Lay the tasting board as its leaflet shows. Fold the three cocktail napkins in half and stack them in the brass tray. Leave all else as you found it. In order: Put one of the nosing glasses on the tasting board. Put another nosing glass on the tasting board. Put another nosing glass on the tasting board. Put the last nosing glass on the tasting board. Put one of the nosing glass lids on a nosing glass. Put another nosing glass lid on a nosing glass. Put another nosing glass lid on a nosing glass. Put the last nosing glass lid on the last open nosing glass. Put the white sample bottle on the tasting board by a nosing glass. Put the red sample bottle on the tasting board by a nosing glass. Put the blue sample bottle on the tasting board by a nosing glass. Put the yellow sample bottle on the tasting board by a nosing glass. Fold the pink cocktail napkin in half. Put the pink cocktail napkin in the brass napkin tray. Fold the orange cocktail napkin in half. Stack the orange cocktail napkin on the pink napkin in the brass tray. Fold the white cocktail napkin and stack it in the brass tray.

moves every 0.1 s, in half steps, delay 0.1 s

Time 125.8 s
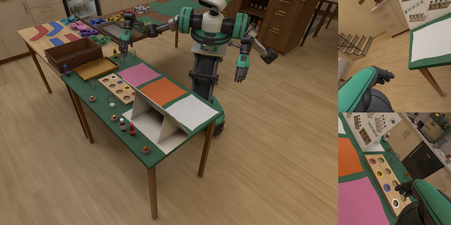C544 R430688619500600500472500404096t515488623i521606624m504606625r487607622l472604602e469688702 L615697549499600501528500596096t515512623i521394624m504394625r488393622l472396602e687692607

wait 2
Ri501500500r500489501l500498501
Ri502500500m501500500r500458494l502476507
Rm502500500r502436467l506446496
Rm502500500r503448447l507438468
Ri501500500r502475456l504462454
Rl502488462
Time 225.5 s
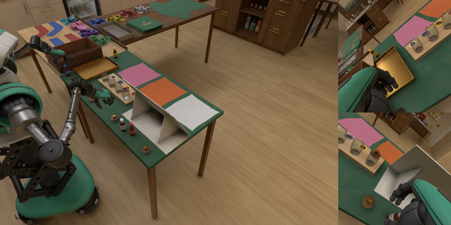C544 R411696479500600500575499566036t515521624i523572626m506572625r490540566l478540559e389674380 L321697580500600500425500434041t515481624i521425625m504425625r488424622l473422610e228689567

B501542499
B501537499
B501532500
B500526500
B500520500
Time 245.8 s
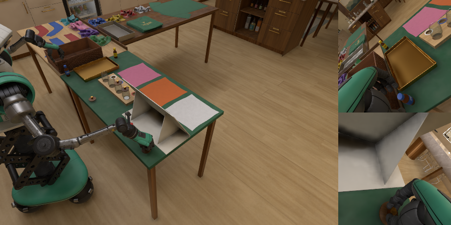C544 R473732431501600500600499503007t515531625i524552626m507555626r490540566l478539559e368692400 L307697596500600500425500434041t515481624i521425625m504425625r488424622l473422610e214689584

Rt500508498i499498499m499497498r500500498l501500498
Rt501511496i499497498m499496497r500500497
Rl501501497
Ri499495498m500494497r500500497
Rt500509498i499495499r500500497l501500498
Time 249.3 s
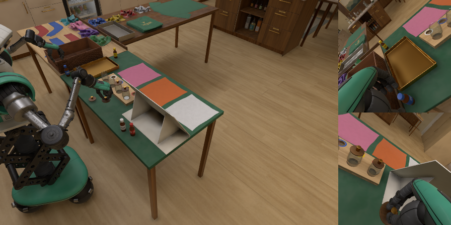C544 R407700500500600499585500553004t516534624i524551626m506556626r489543556l478542551e379685408 L307697596500600500425500434041t515481624i521425625m504425625r488424622l473422610e214689584

R435498584502482501500
R442498588502480501500
R456500592502482501500
R470500599502486501500
R486500602502488501500
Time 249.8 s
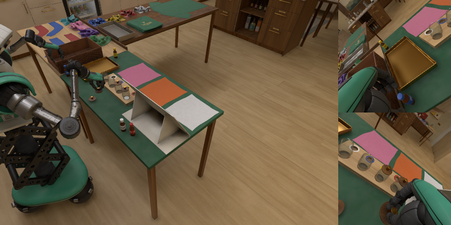C544 R393699522500600500576500565004t516534624i524551626m506556626r489543556l478542551e384694432 L307697596500600500425500434041t515481624i521425625m504425625r488424622l473422610e214689584

R502500603500488500500
R512500604500488500500
R515500603502488501500
R517502604503490499500
R518502602503490499500
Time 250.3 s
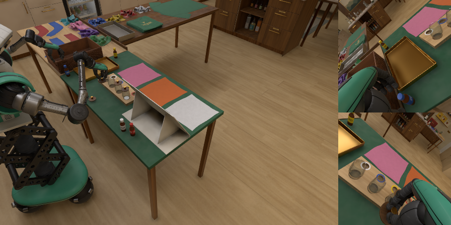C544 R395699549499600499568501573004t516534624i524551626m506556626r489543556l478542551e385693457 L307697596500600500425500434041t515481624i521425625m504425625r488424622l473422610e214689584

R520502596503492499500
R526506588503492499500
R528516567
R523528540
R516534517
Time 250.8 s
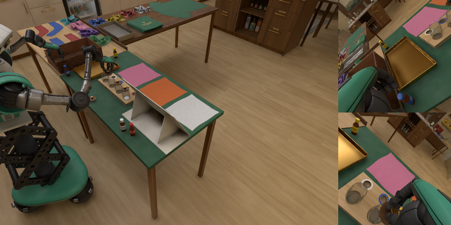C544 R400703569500600499564501577004t516534624i524551626m506556626r489543556l478542551e382689472 L307697597500600500425500434041t515481624i521425625m504425625r488424622l473422610e214689584

R509528504
R503518499t499509497r500501499
R501508498
hold
hold
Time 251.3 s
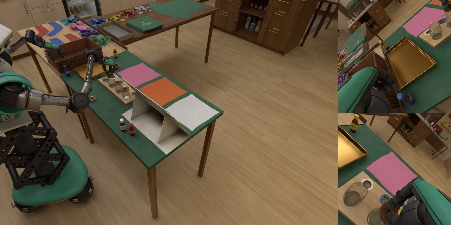C544 R401706569500600500564500576004t515534624i524550625m506556626r490543556l478542551e381691472 L307697596500600500425500434041t515481624i521425625m504425625r488424622l473422610e214690584

hold
R501500498
hold
R501500498
R501502498
R501504498
R501504498
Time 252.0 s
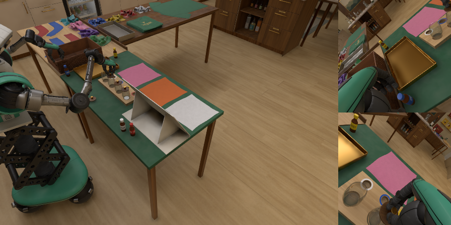C544 R401707569500600500564500576004t515534624i524550625m506556626r490543556l478542551e381691471 L307697596500600500425500434041t515481624i521425625m504425625r488424622l473422610e214690584

R500506500
R500506500
R498508499
R498506499
R500508500
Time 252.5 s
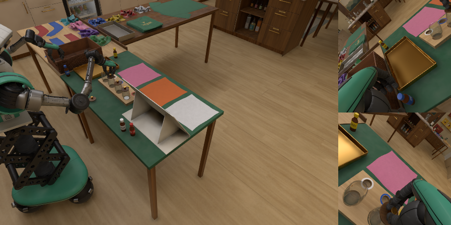C544 R401709569500600500564500576004t515534624i524550625m506556626r490543556l478542551e381692471 L307697596500600500425500434041t515481624i521425625m504425625r488424622l473422610e214690584

R500506500
R500506500
R500506500
R501506498
hold
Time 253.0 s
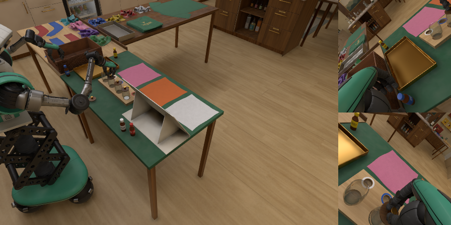C544 R401710569500600500564500576004t515533624i524550625m506555625r490543556l478542551e381693470 L307697596500600500425500434041t515481624i521425625m504425625r488424622l473422610e214690584

R500498500
hold
hold
hold
hold
